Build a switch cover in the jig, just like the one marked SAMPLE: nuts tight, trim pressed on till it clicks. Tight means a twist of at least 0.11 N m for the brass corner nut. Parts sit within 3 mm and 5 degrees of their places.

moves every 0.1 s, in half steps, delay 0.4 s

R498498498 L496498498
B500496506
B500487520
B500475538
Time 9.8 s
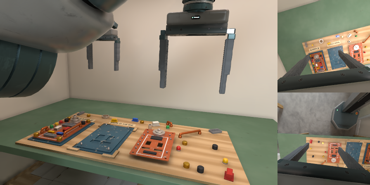C512 R535520359500600500408500539128e552440276 L463518460500600500592500461128e383473442

B501465551
B501460558
B501461558
B501466551
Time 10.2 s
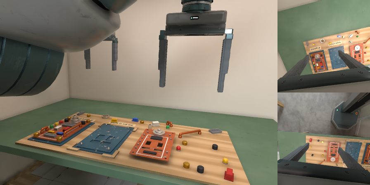C512 R536520364500600500406500534128e558440283 L457518462500600500594500466128e380473438

B501476537
B500489519
hold
hold
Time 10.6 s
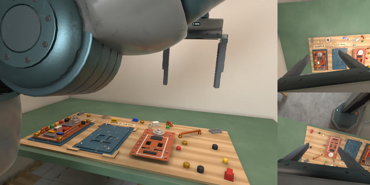C512 R540521380499600500402499518128e574440304 L447518463499600500598500482128e373473427

hold
R502500498 L504498498
hold
hold
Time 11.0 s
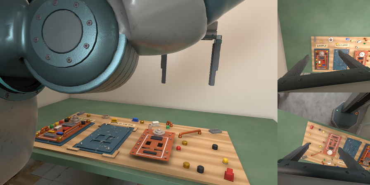C512 R539520384500600500401500514128e577440308 L443518464500600500599500486128e370473425

hold
hold
hold
R502498496
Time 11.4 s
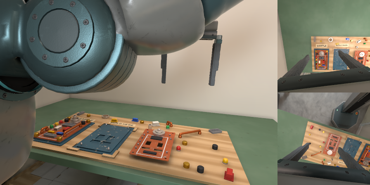C512 R540520384500600500401500514128e577440308 L444518464500600500599500486128e371473425

R508496494500502500500
R513494489500504498500
R519492483502508498500
R525492479502510498500e506510474
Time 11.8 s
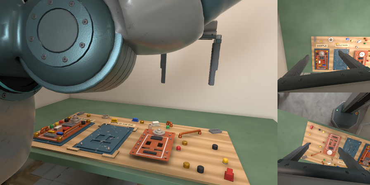C512 R539520384500600500401500514128e577440308 L444518464500600500599500486128e371473425

R533492474502512498500e506512466
R538492470502514498500e508514461
R540492466502514498500e510520457
R542492461502516498500
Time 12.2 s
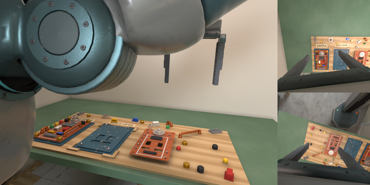C512 R543520382500600501402500518128e578442304 L444518464500600500599500486128e371473425

R544496457500516498500
R542498457500516498500
R542502457500516498500
R538504458500516498500 L498498498
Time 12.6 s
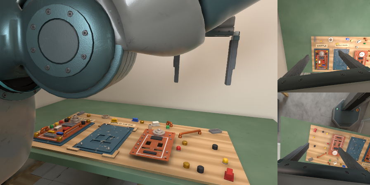C512 R550519376501600502403501526128e580446296 L444518464500600500599500486128e371473425

R536508458500516500500
R532510462498514500500
R528512464498512500500e512546473
R522514469498512500500e515552481
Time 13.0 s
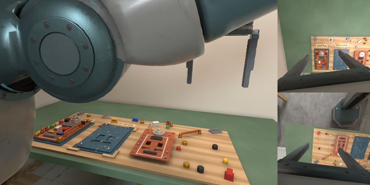C512 R557519370501600502406501535128e583454287 L444518464500600500599500486128e371473425

R518516471498510500500e515556485
R515516475498508500500e514552491
R513514479498506500500e514550495
R509512483498506500500e514548501
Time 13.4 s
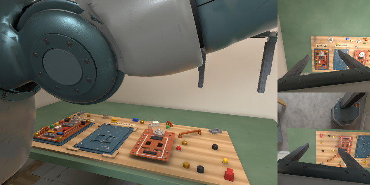C512 R563521364501600502410500543128e585462281 L444518464500600500599500486128e371473425

R507512488e512544505
R503510490498504500500e511538509
R502508492e511538509
R502506494e509530510
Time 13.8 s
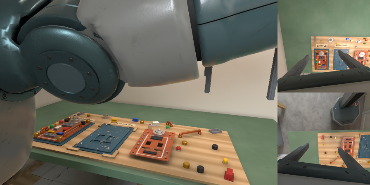C512 R566524360500600501412500547128e587471279 L444518464500600500599500486128e371473425

R500504496500502500500e507524510
R500502496e505516510
hold
hold
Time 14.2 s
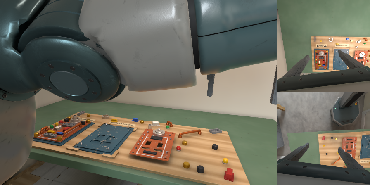C512 R566526359500600500412500548128e589476279 L444518464500600500599500486128e371473425

hold
hold
R498498498
R498512498500500500460
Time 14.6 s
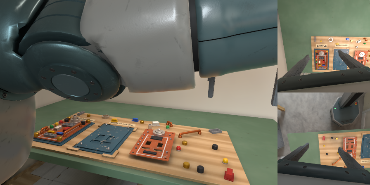C512 R567526359500600500413500549128e589478279 L444518464500600500599500486128e371473425

R498534498500500500460
R498566496500500500460
R498596496500500498460
R496616496500500498460
R496626498500500500474
R498628498
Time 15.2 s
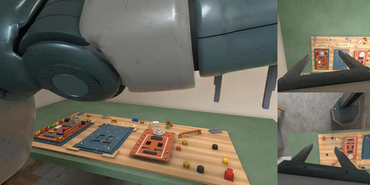C512 R567532359500600500413500549087e588477278 L444518464500600500599500486128e371473425

R498628496
R498616496
R496596496
R498568498502500498500
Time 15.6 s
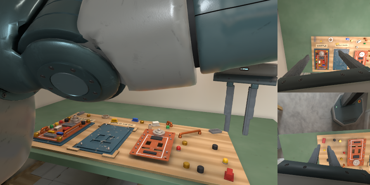C512 R567553359500600499413500549031e588477278 L444518464500600500599500486128e371473425

R498544498
R498524498
hold
hold
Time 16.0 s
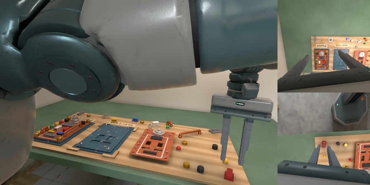C512 R567571359500600499413500549031e590480281 L444518464500600500599500486128e371473425

hold
R498498500
hold
hold
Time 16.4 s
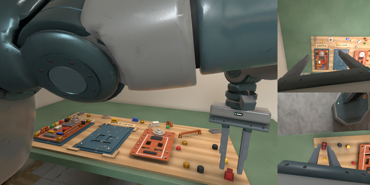C512 R566574359500600500413500549031e590480281 L444518464500600500599500486128e371473425

R498498498
hold
R496496496
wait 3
R498508498
R498518498
R496522498
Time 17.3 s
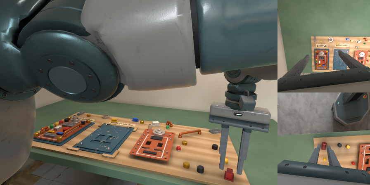C512 R566574359500600500413500549031e590480281 L444518464500600500599500486128e371473425

R498520498
R498512498
hold
hold
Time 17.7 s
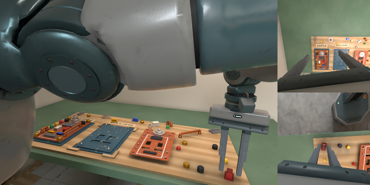C512 R566577359500600500413500549031e590481282 L444518464500600500599500486128e371473425

hold
R498498500500500500470
hold
hold
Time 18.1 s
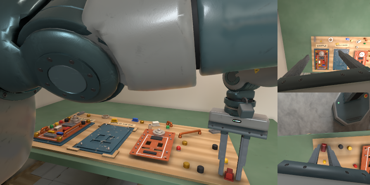C512 R566578359500600500413500549031e590482282 L444518464500600500599500486128e371473425

R498498498
hold
R498500498
hold
R498500498
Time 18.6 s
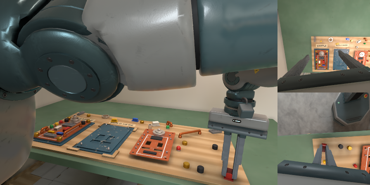C512 R566579359500600500413500549014e590482283 L444518464500600500599500486128e371473425

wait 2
R498476498
R494450500500498500500
R479420509500496500500
R457410521500494500500
R426430538500492500500
R399462556500492500500
R384486565500492500500
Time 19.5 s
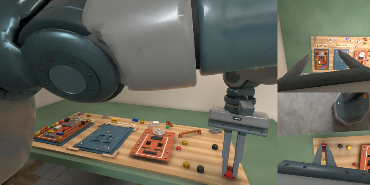C512 R566576359500600500413500549014e590481282 L444518464500600500599500486128e371473425

R378496569500492500500
R376498569500492500500e488656677
R374498570500492500500e471628686
R372498570500492500500e461580685
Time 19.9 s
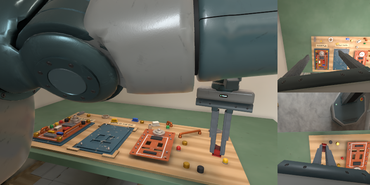C512 R553563366500600500411500545014e593495294 L444518463500600500599500486128e371473425

R374498570500492500500e454540675
R374498570500492500500e452504665
R376498569500492502500e441486658
R376496569502492502500e439466648
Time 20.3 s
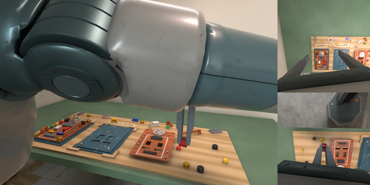C512 R533564378500600500409500541014e590517324 L444518464500600500599500486128e371473425

R376496567502492502500e428460642
R376496567502492500500e422456637
R378500567500492500500e415470627
R382512565500492500500
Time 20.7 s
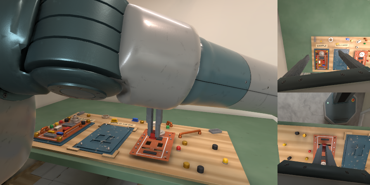C512 R511564390500600499407501536014e580517352 L444518464500600500599500486128e371473425

R391530558502494502500
R422552541502494502500
R457564521
R484556505
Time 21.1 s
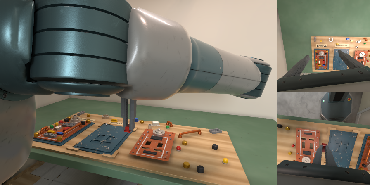C512 R491564402501600499405501532014e566511374 L444518464500600500599500486128e371473425

R496536498 L500498496
R498516498
R498506498
hold
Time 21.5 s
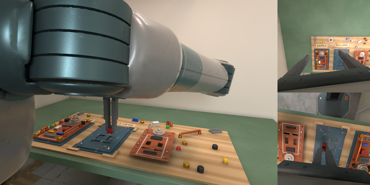C512 R478572409501600499404501529014e557517381 L444518464500600500599500486128e371473425

hold
hold
hold
hold
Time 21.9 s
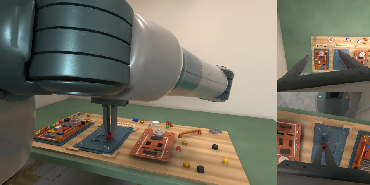C512 R478576409500600500404500529014e557519381 L444518463500600500599500486128e371473425

hold
R498500500
R498502500500502500500
R496504500
R496506500
R498506498
R498506498
hold
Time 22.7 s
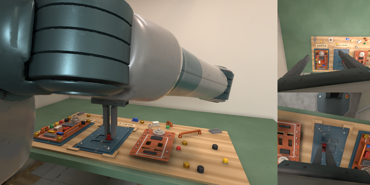C512 R478576409500600500404500530014e557519381 L444518464500600500599500486128e371473425

hold
R498502498
R498500498
R498498498
hold
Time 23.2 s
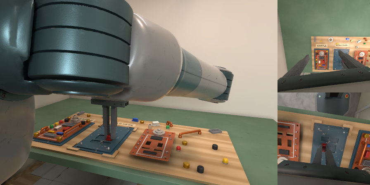C512 R478577409500600499405500530014e557519381 L444518464500600500599500486128e371473425

hold
hold
R498500500
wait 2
R498502498
R500504496
hold
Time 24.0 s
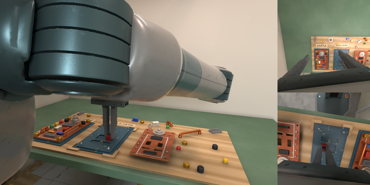C512 R478577409500600500405500530014e557519381 L444518463500600500599500486128e371473425

hold
R498500498
hold
hold
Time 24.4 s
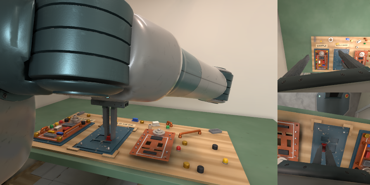C512 R478578409500600500405500530014e557520381 L444518464500600500599500486128e371473425

R498498498500500500514 L481510509e490498501
R498496498500500500507 L461524522500498500500e472498500
R498480498 L434540542e456508503
R496458502 L417550553500496500500
R497428516500496500500 L407558562500496500500
R496412536500492500500 L404562564
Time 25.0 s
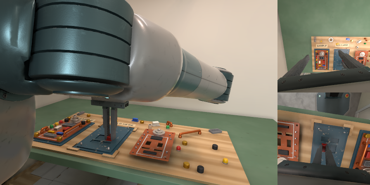C512 R478578409500600500405500530020e557520381 L442519465500600500599500486128e369472425

R496428570500488500500 L404562564502496500500
R494458601500486500520 L404562564502496500500
R495484622500486500500 L404562564502494500500
R494496631500486500500 L404564564
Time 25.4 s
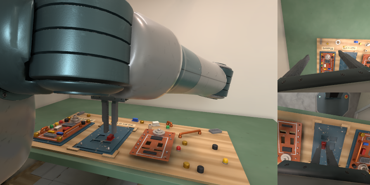C512 R478568412500600500404500528021e556514383 L427529475500600499599500488128e360477426

R494500633502486498500 L404562564500496500500
R496504630502486498500 L404562564502496500500
R495516626504486500500 L403562562502496500500
R497530616504486500500 L407560562502496500500
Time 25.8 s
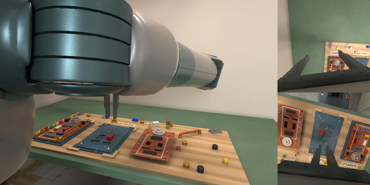C512 R477563431499600499402500520021e550510389 L411540486500600500600500491128e351483426

R499546582504488500500 L421552551
R501556546 L438538540502496502500
R501550516 L459526524502498502500
R500534502504498500500 L475512514
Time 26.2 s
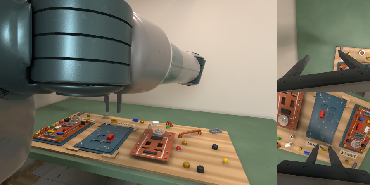C512 R476565452500600498401500512041e539509396 L394551497501600499600499493128e348489426

R500518498 L488506507
L494502502
hold
R502500498
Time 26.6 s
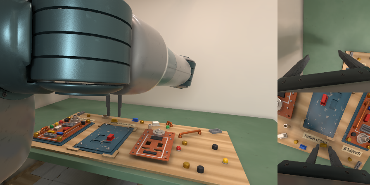C512 R476573458500600499400500509041e535512398 L386557503500600500600500494128e348492426

hold
hold
hold
hold
R502498498 L500496494
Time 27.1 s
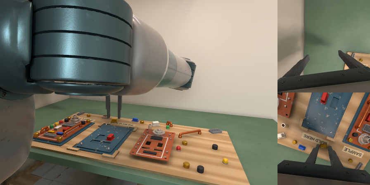C512 R476575458500600500400500508041e536513398 L385557504500600500600500494128e348493426

L500494494
hold
L502496494
hold
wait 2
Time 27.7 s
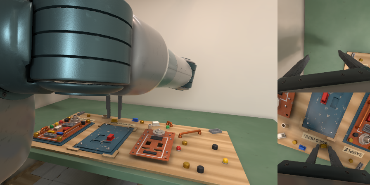C512 R476575458500600500400500508041e536513397 L385557504500600500600500494128e348493426

R500508498
R500516498
R500520498
R502516498
R500510498
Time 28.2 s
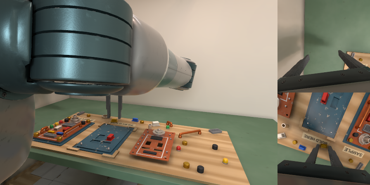C512 R476575458500600500400500508041e536513397 L385557503500600500600500494128e348493426

hold
hold
R500500498500500500460
hold
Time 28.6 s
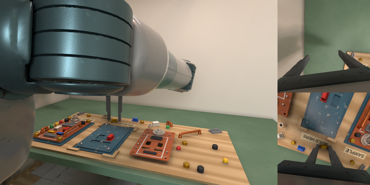C512 R476578458500600500400500508041e536515397 L385557503500600500600500494128e348493426

hold
hold
hold
hold
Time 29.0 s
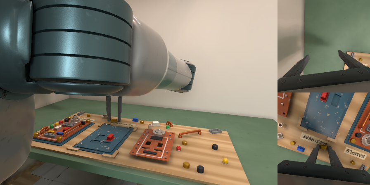C512 R476579458500600500400500508024e536515397 L385557503500600500600500494128e348493426

R500500496
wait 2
R500480498
R500458496
R497426484500504500500
R494410466500508500500
R488426433500512500500
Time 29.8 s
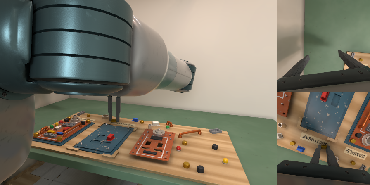C512 R476579458500600500400500508024e536515397 L385557503500600500600500494128e348493426

R482454403498512500500
R479482381498512500500
R477494373498512500500
R474498371498512500500e531498480 L500498498
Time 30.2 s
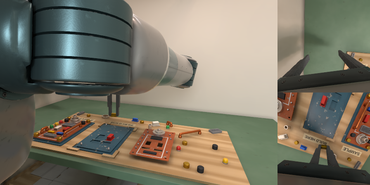C512 R475567455500600501401500511024e538509397 L385557504500600500600500494128e348493426

R474498371498512500500e531480482
R474500369496512500500e523482487
R476504371496512500500
R477520379496512500500
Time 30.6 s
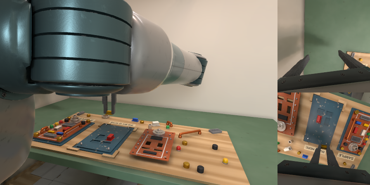C512 R472564436500600501402500518024e545510393 L385557503500600500600500494128e348493426

R480540395498512500500
R486556427
R492562460
R497550484498502502500
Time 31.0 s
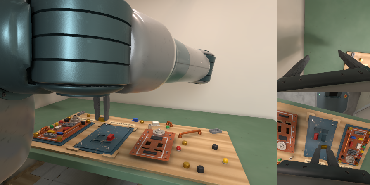C512 R468564415500600501403500525024e548508391 L385557504500600500600500494128e348493426

R500532494
hold
R500504498
hold
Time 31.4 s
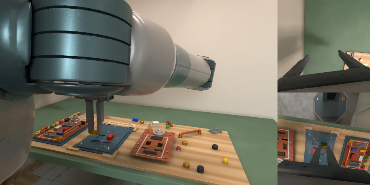C512 R466572404501600500404501529024e548513390 L385557504500600500600500494128e348493426

hold
hold
hold
hold
